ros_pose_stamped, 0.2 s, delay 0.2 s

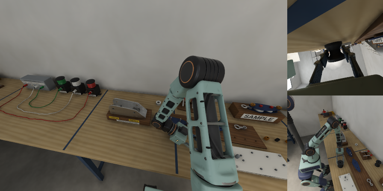R 321 -110 34, -23 -90 -36, 97 -24 -1, 54. Base. Camera 4 152 616, 76 15 -64, 20 -98 0
pose: {position: {x: 0.3213, y: -0.1098, z: 0.0337}, orientation: {x: 0.649, y: 0.510, z: -0.446, w: 0.346}}
gripper: {position: 0.0536}
base: {forward: 0.0000, left: 0.0000, turn_left: 0.000}

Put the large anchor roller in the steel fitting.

pose: {position: {x: 0.3212, y: -0.1097, z: 0.0329}, orientation: {x: 0.649, y: 0.510, z: -0.445, w: 0.347}}
gripper: {position: 0.0435}
base: {forward: -0.0002, left: -0.0002, turn_left: 0.000}
